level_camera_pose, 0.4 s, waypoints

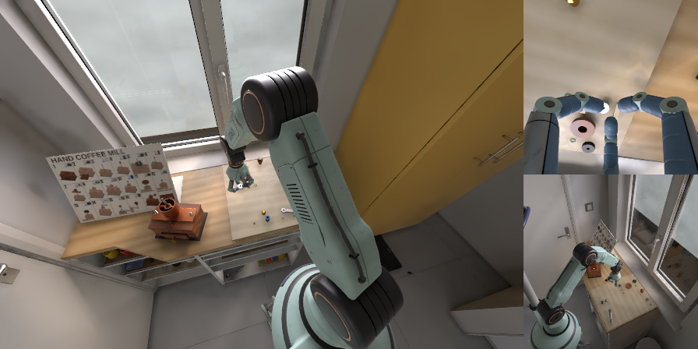R -102 650 482, 0 100 -1, -100 0 5, 22, tips 0 -19 132, 16 10 133, -16 10 132. Base. Camera 733, 0 76 65, 100 0 0
R475663370500600499400500505022t500500500i500500500m500500500 B500500500

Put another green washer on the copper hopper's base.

R493673387500600499400500505022
